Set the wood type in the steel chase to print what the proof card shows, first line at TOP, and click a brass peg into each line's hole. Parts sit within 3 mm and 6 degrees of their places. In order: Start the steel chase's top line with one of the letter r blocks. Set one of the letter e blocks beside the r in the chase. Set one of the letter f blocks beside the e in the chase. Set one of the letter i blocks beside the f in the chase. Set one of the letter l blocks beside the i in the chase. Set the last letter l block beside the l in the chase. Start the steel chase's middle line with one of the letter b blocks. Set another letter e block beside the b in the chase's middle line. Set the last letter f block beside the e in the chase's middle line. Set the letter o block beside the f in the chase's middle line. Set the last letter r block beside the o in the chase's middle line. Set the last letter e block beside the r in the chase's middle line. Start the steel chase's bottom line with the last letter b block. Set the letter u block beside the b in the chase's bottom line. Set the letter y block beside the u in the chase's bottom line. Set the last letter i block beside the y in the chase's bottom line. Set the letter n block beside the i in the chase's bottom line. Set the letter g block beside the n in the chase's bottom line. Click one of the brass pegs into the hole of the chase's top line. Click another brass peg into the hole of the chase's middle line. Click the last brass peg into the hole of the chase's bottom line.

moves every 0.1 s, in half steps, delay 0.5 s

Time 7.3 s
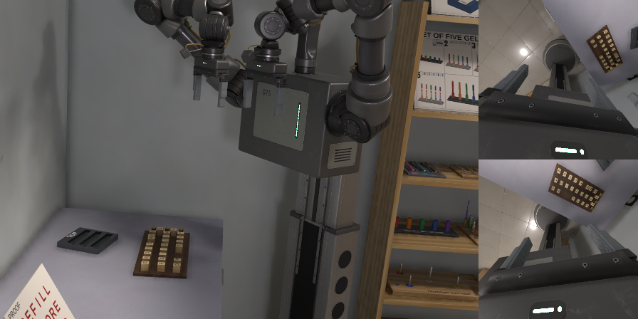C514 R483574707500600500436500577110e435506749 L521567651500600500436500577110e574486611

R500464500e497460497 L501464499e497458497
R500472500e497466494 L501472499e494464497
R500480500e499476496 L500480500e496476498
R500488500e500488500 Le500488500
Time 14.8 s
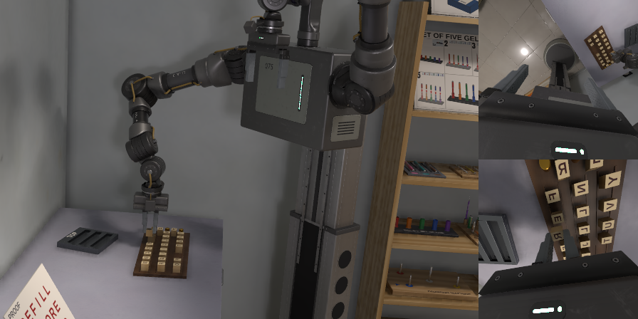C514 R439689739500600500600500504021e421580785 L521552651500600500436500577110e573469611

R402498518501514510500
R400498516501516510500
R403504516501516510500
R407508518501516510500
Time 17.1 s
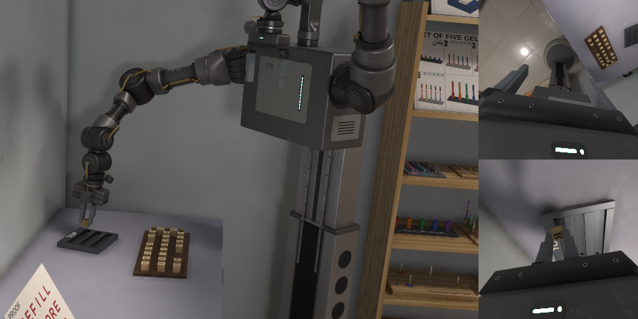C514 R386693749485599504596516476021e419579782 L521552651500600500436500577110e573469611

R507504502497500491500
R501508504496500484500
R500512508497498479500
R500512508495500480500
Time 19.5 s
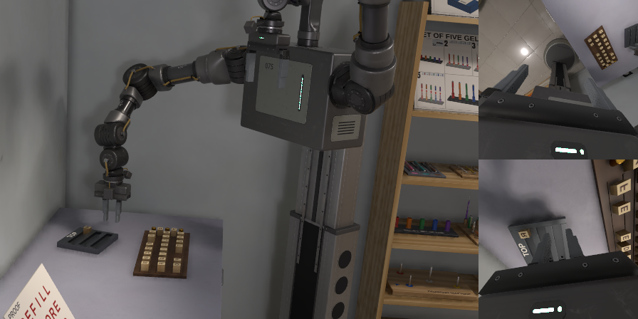C514 R412689748499600500599501486030e421575791 L521552651500600500436500577110e573469611

R570516490500488500500
R547522495500492500500
R521520497
R508514500
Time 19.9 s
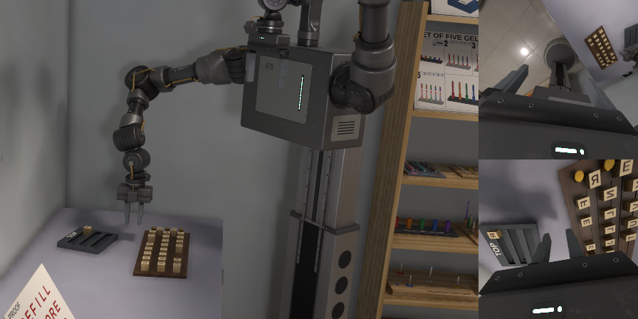C514 R431689746500600500600500498030e422578791 L521552652500600500436500577110e573470611

R500508500
hold
R500502500500498500500
hold
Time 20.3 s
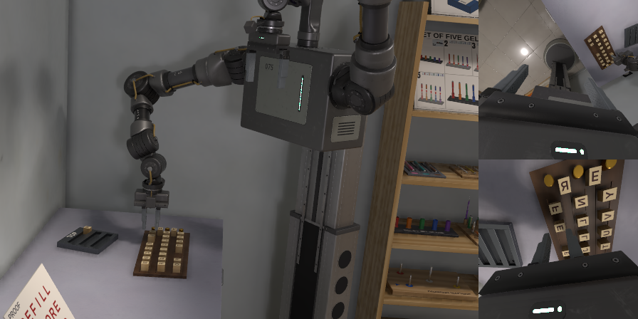C514 R442693744500600500600500505030e422582788 L521552651500600500436500577110e573470611

hold
hold
R501514501
R501528501500498500500
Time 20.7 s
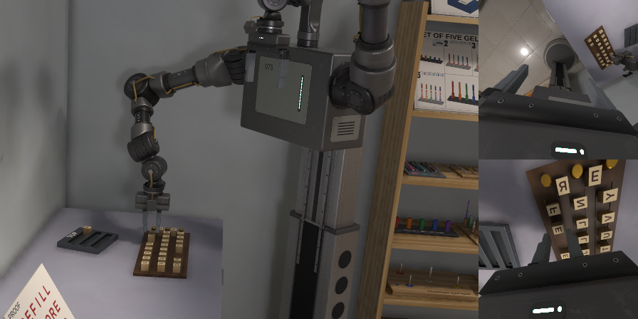C514 R442694744500600500600500505030e423583788 L521552651500600500436500577110e573470611

R501530501
R500522500
R500512500
R501506499
hold
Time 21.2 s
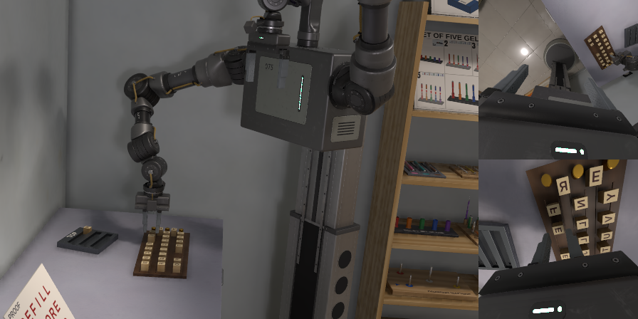C514 R442696745500600500600500505030e423585787 L521552651500600500436500577110e573470611

R500500500
R500500500500500500470
hold
hold
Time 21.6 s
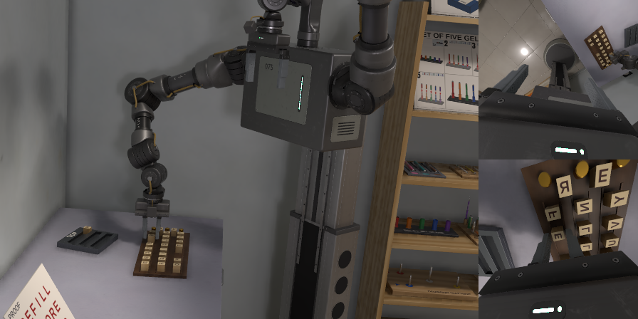C514 R442700744500600500600500506030e424587786 L521552651500600500436500577110e573470611

hold
R500496500
R500484500
R497470500
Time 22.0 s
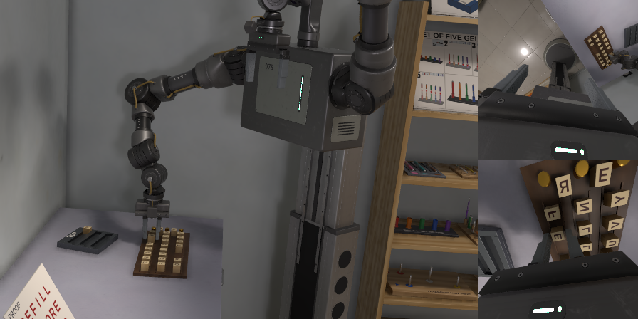C514 R442700744500600500600500506021e424587786 L521552651500600500436500577110e573470611

R489452500
R475440499
R445452497501504501500
R419472496500508503500
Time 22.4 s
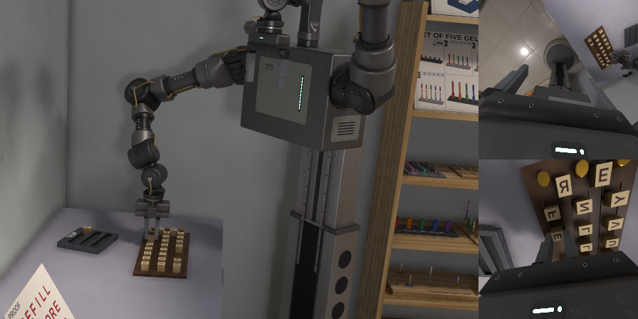C514 R442700744500600500600500506021e423586787 L521552651500600500436500577110e573470611

R404490496500512506500
R401498496500514508500e492484488
R400500495501516510500
R400498495501516510500
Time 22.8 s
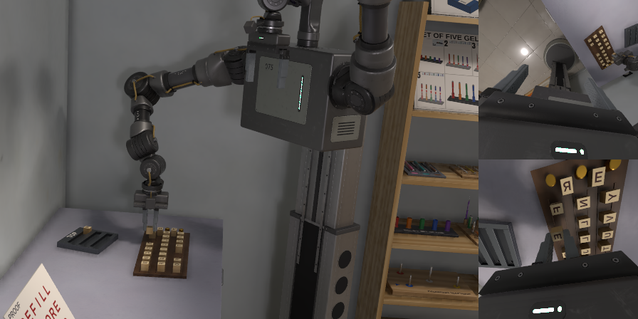C514 R438690744500600500600500506021e422579790 L521552651500600500436500577110e573470611

R401498496501516510500
R401500496501518510500
R401502496501518510500
R403506495501516510500
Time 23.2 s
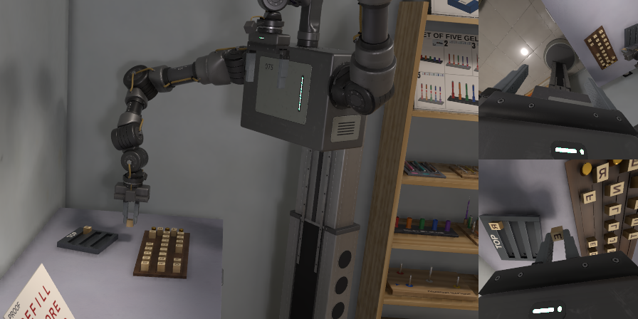C514 R419688743496600500600504497021e420575788 L521552651500600500436500577110e573469611

R425514496501512507500
R452522498503510506500
R479520501
R494514500
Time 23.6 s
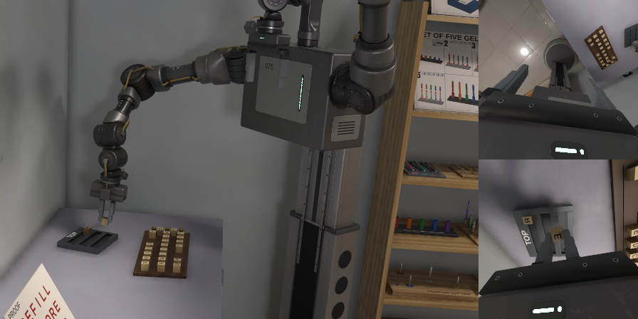C514 R398688743489599502598511485021e419576783 L521552651500600500436500577110e573469611

hold
R501504501
hold
hold
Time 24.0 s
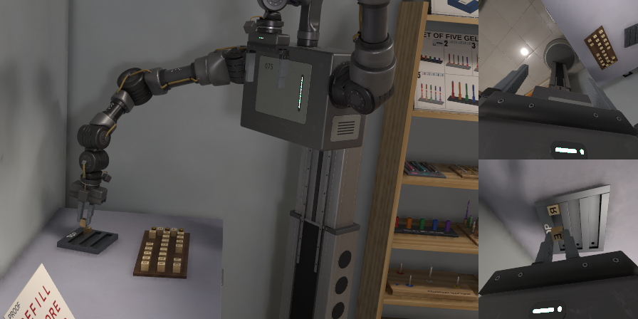C514 R384691742485599504596515476021e418579776 L520552651500600500436500577110e573469611

hold
R503514506
R504526513
R505528514
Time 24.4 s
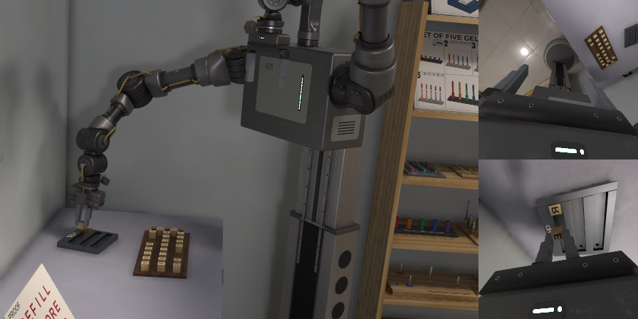C514 R384692742485599504596516476021e418580776 L521552651500600500436500577110e573469611

R503518509
R506510503
R508504503499500499500
R507504507496500493500
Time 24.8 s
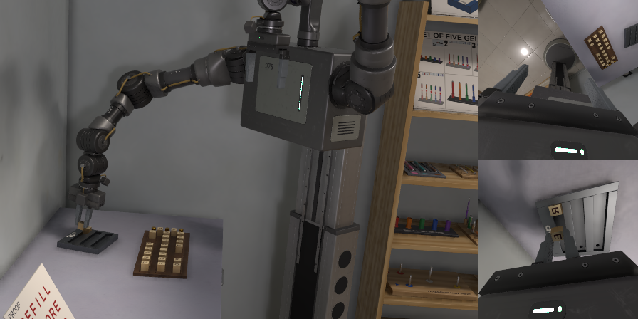C514 R384694743485599504596516476021e419582776 L521552651500600500436500577110e573469611

R504506510495500483500
R501510513497500479500
R500512511495500480500
R498508507496500487500
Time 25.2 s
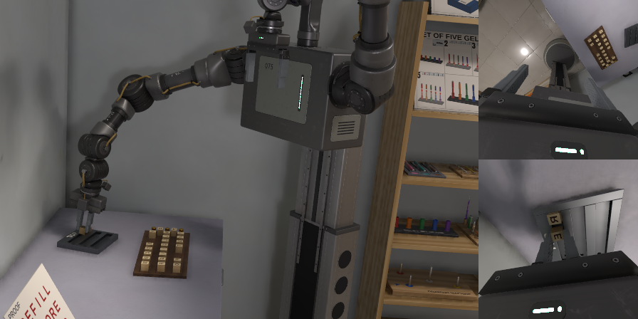C514 R385698745485599504596516476021e420583776 L520552651500600500436500577110e573469611

R499502501499500496514
R500500500501500499510
hold
hold
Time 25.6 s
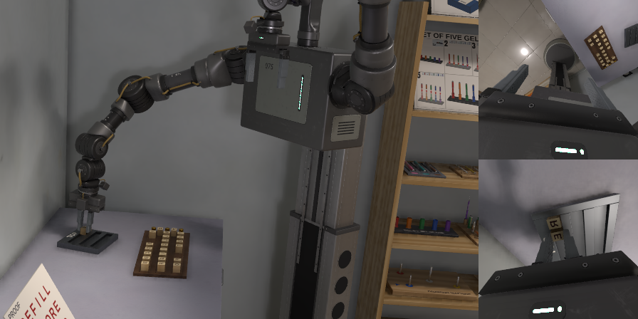C514 R385700747496600501597504476021e420585773 L521552652500600500436500577110e573469611

R500498500
hold
R500496500
R500486500
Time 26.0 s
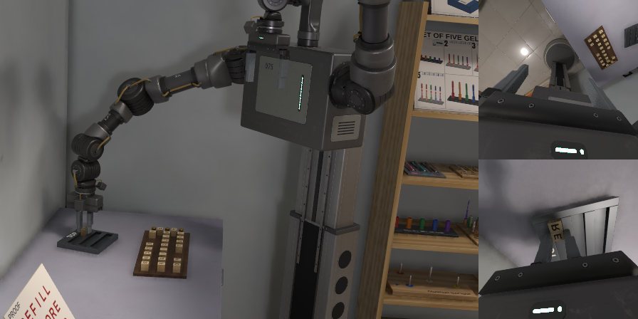C514 R385700747501600500597499476034e420586772 L521552651500600500436500577110e573469611

R503470500
R518454502
R538448506
R563460509500496500500
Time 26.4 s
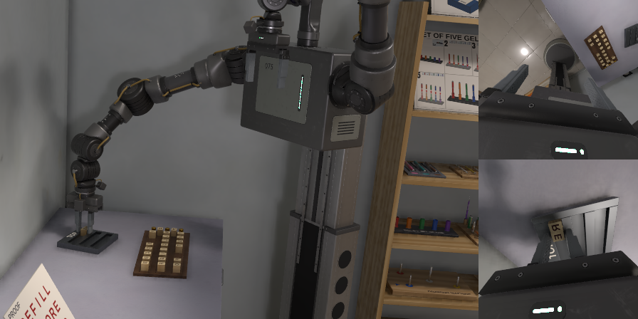C514 R385700747501600500597499476031e420585772 L521552651500600500436500577110e573469611

R582478511500492500500
R590492512500488500500
R593498512500486500500
R594500511499484499500e510492534
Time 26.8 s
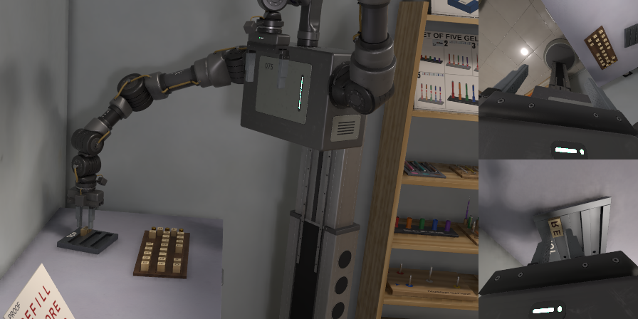C514 R387693747500600500597500476031e419579780 L520552651500600500436500577110e573469611

R594502511499484499500
R593500512500484500500
R593500512501484499500
R593502512501482499500
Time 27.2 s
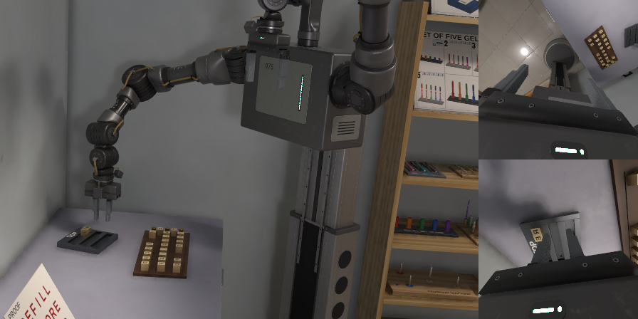C514 R404689750500600500598501482031e421576791 L521552652500600500436500577110e573469611

R589508510499482499500
R569516510499486499500
R548524507500492500500
R524522502500496500500
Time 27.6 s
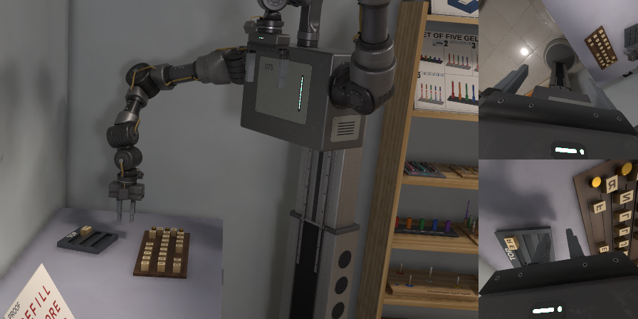C514 R424689752499600500600501494031e423575796 L521552651500600500436500577110e573470611

R508514500
R500506500
hold
hold
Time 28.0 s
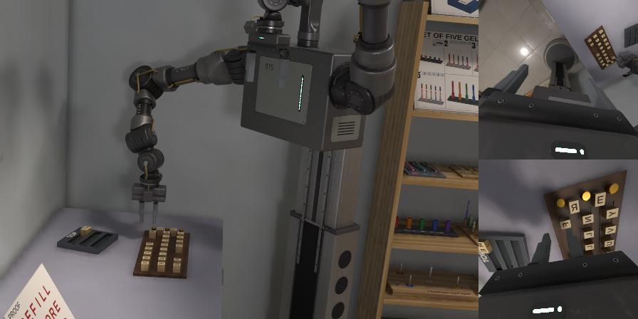C514 R440691754500600500600500505031e425579798 L521552651500600500436500577110e573470611

R500516500
R500530500
R500530500
R500522500
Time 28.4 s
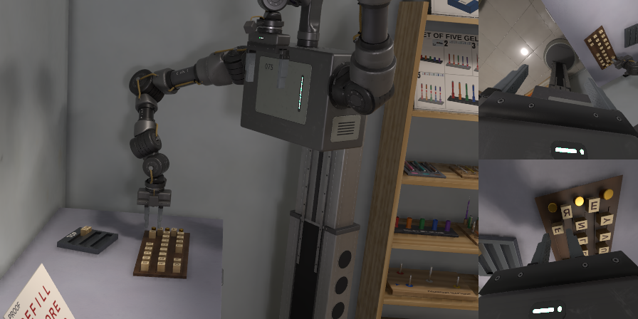C514 R442694754500600500600500506031e426580797 L521552651500600500436500577110e573470611

R500514500
hold
hold
R501500499
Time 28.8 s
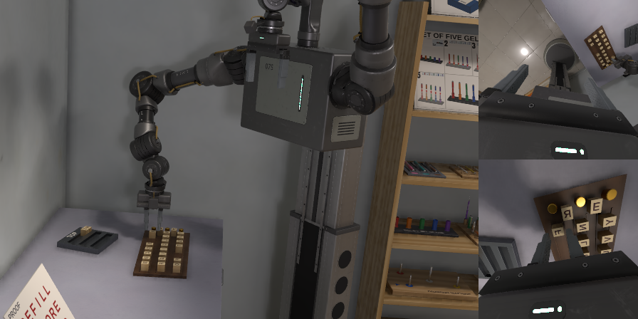C514 R442698754500600500600500506031e426583796 L521552651500600500436500577110e573470611

R500500500500500500469
hold
hold
hold
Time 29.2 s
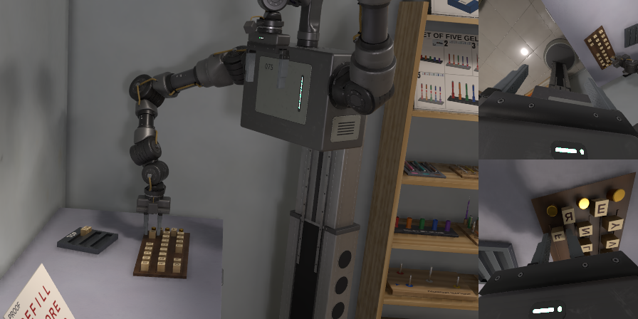C514 R442700754500600500600500506031e426584795 L521552651500600500436500577110e573470611

R501492499
R501478499
R494460497
R483444497e491460511
R459444489500502500500
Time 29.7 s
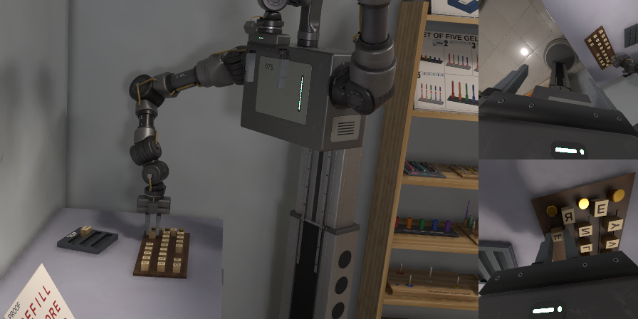C514 R442700754500600500600500506021e426584795 L521552651500600500436500577110e573470611

R430462480500506503500
R409484473501510504500
R399494471501514507500
R396498471500516508500
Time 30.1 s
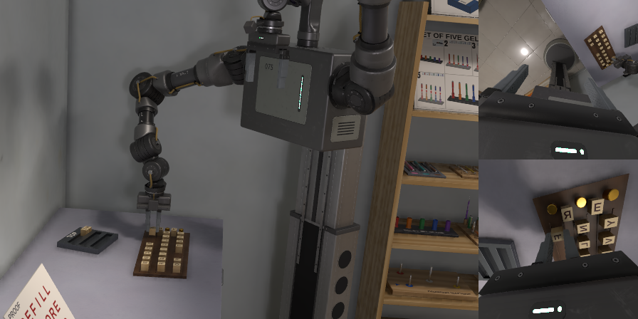C514 R441694754500600500600500506021e425579797 L521552651500600500436500577110e573470611

R396498471501516510500
R399498471501516510500
R398500472501516510500
R401502472501516510500e485504448
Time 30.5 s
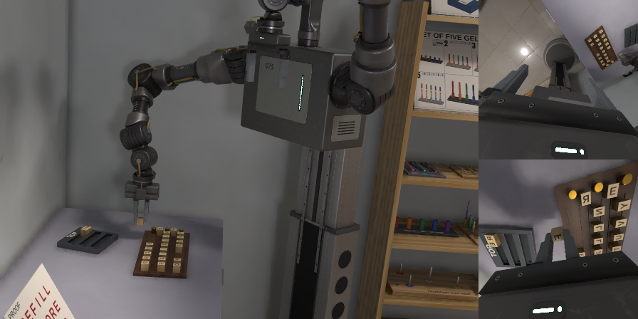C514 R426688750498600500600502501021e423575794 L521552651500600500436500577110e573469611

R399504471501516510500e484506439
R415510476503514509500
R441518484501510507500
R468522492501506504500
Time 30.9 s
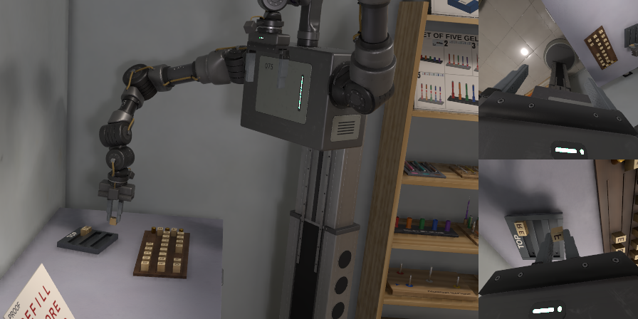C514 R405687744492600501599508489021e420576786 L521552651500600500436500577110e573469611

R487518498
R497510500
R501504501
hold
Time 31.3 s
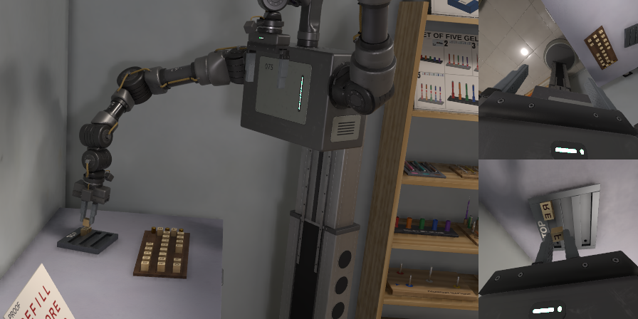C514 R385689738486599503597514478021e418578775 L520552651500600500436500577110e573470611

hold
hold
R503516509
R505528514
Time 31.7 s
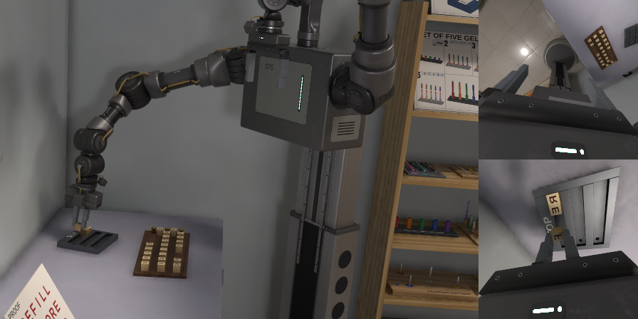C514 R383692738485599504596515477021e418581772 L521552651500600500436500577110e573470611

R505528514
R503518509
R507510504
R508504503
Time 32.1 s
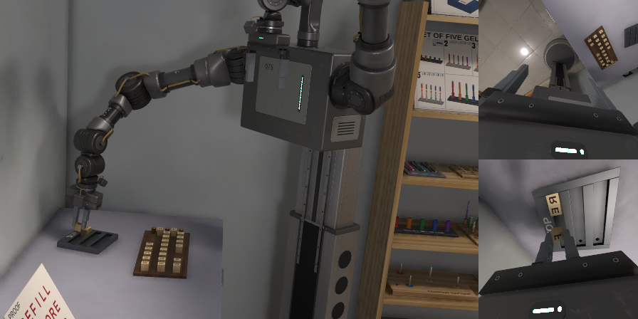C514 R383693738485599504596515477021e418581772 L521552651500600500436500577110e573470611

R505502506496500493500
R503506509495500483500
R501512513495500477500
R500512511497500479500
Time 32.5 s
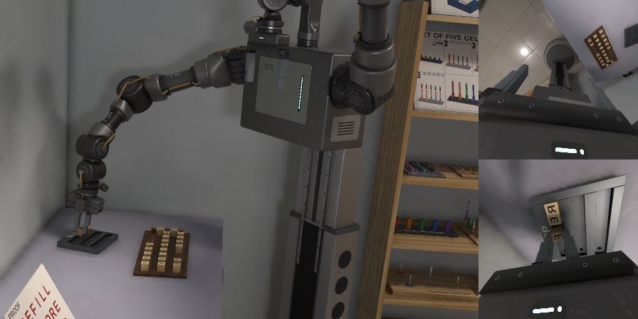C514 R384698741485599504596515477021e419584772 L520552651500600500436500577110e573470611

R500506506498500489500
R500502503499500496515
R501500501500500500509
hold
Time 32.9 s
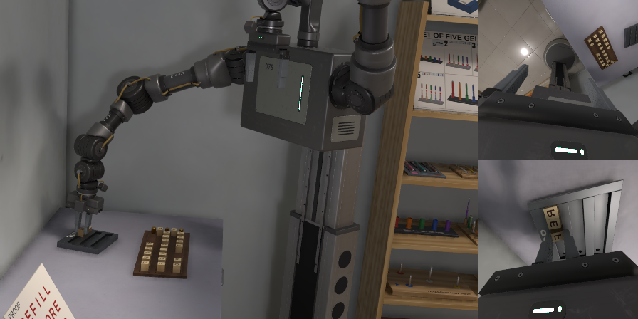C514 R384699742495600501597505477021e419585771 L521552651500600500436500577110e573470611

hold
R499498499
R499486499
R501470499
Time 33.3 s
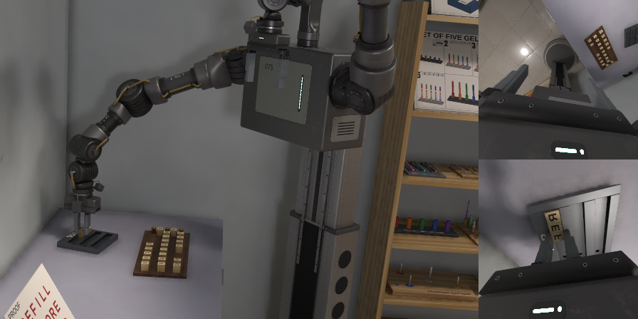C514 R384700743500600500597500477035e419586769 L521552651500600500436500577110e573470611

R517452495
R537446487
R566460477500498500500
R588478468500494500500
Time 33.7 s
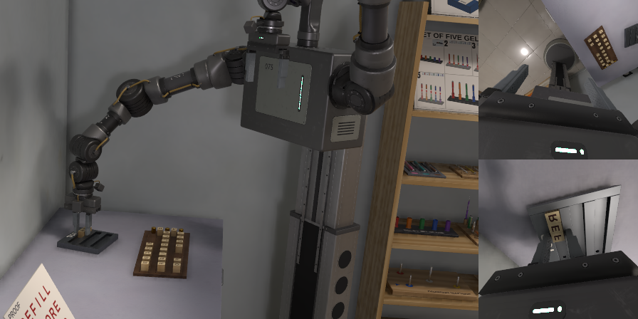C514 R384699743500600500597500477030e419586769 L520552651500600500436500577110e573470611

R600492461500490500500
R603498461501488499500
R605500463500488497500
R603500461499488499500
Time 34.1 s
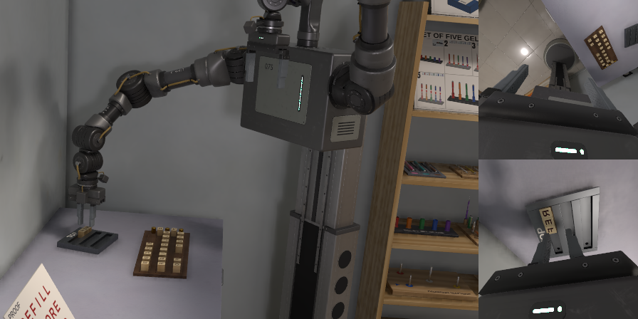C514 R391690741500600500597500477030e418578777 L521552652500600500436500577110e573470611

R602500463500486500500
R605500463501486499500
R605502463501486499500e500522456
R603502461500488500500e502524449
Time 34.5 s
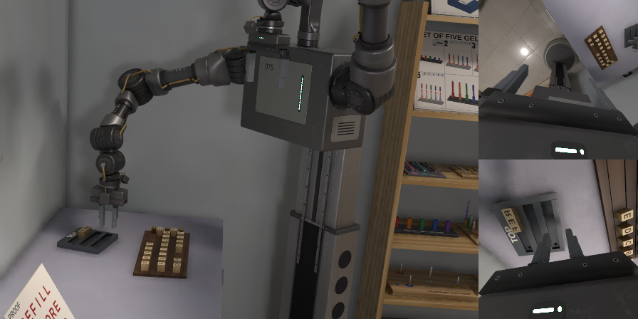C514 R413689733500600500599500485030e419579779 L521552651500600500436500577110e573470611

R596502462500488500500e505528444
R593506465499488499500e509534442
R572516474499488499500
R547522483501492499500
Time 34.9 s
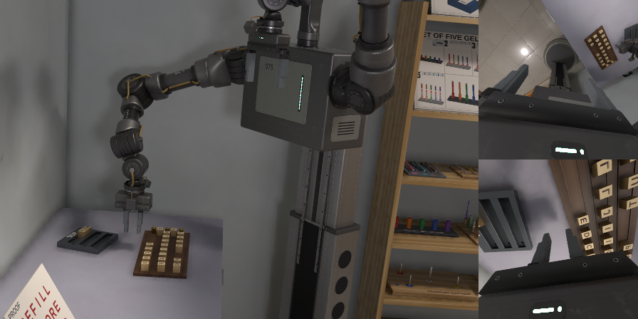C514 R434689725500600500600500494030e419584773 L521552652500600500436500577110e573470611

R521520494501496499500
R507514499
R500508500
R500504500
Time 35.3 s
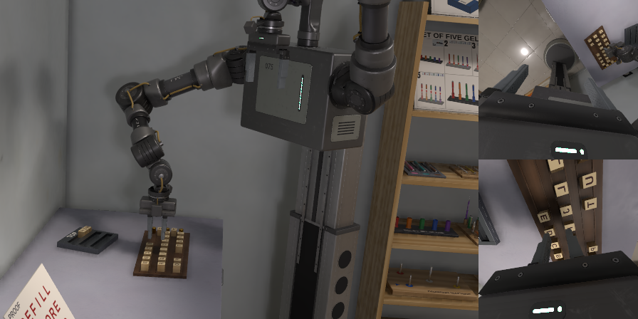C514 R453691718500600499600500503030e421590762 L521552651500600500436500577110e573470611

hold
hold
hold
R500514500
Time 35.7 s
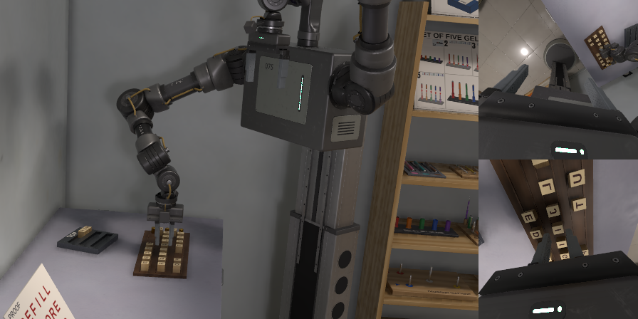C514 R455694717500600500600500505030e422593759 L521552651500600500436500577110e573470611

R499528501
R500530503
R501524501
R501514499
hold
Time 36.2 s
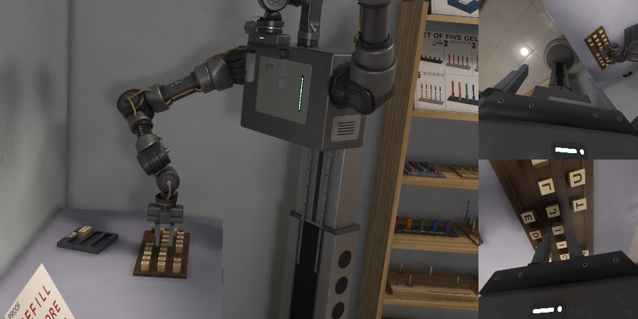C514 R456694717500600500600500505030e422594759 L521552651500600500436500577110e573470611

R500500500
R501500501500500500470
hold
R500500500
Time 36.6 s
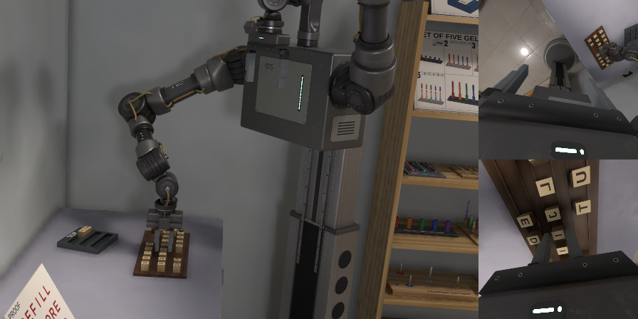C514 R456700717500600500600500505030e424597759 L521552651500600500436500577110e573470611

hold
R500498500
R500486500
R497470500
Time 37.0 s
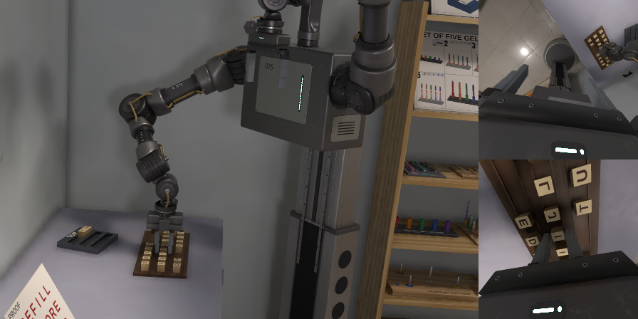C514 R456700717500600500600500505021e424597759 L521552651500600500436500577110e573470611

R489450502
R474440508
R441452513500502503500
R412472519500506503500
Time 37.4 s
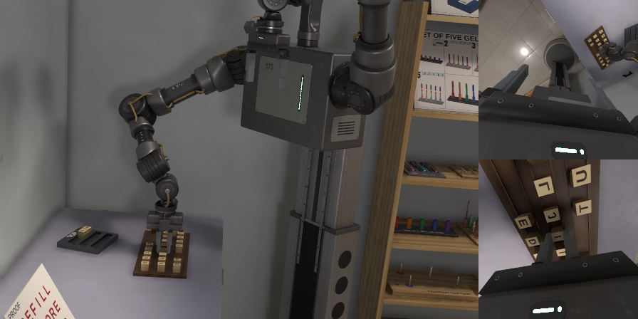C514 R456699717500600500600500505021e424596759 L521552651500600500436500577110e573470611

R393490523500510506500
R392498524500512506500
R390500523501512507500
R389498524500514508500
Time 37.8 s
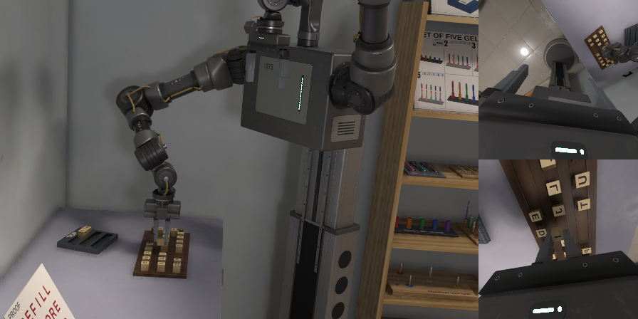C514 R450689718500600500600500504021e420588763 L521552651500600500436500577110e573470611

R392498524500514508500e495478515
R389498524500514508500
R389500524503512509500
R390500526503514509500
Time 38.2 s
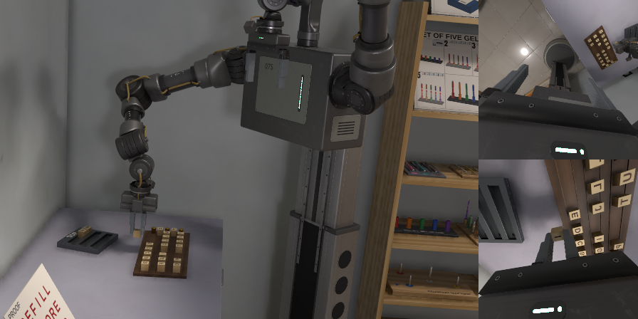C514 R427688723496600500600504497021e418582772 L520552652500600500436500577110e573470611

R396502523500514508500
R403506522500512508500
R426516517501510507500
R453522511503508506500
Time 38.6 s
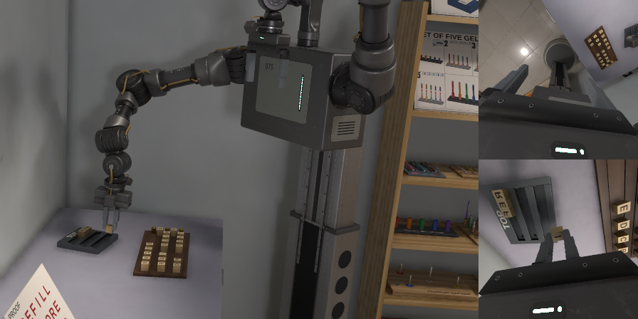C514 R404688728491600501599509487021e417579774 L521552651500600500436500577110e573470611

R479520506
R494512500
R501508499
R503504500
